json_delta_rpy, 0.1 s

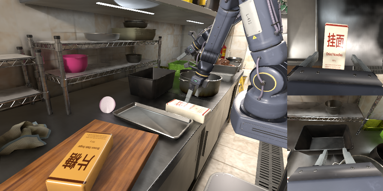R 574 -170 261, 76 0 -64, 8 -99 9, 50. L 364 111 107, 25 -2 -97, -7 -100 0, 110. Camera 106 904 406, 55 -76 -35, -81 -59 2

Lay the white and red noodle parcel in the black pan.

{"left": {"position": {"x": -0.4, "y": 0.0, "z": -0.5}}}
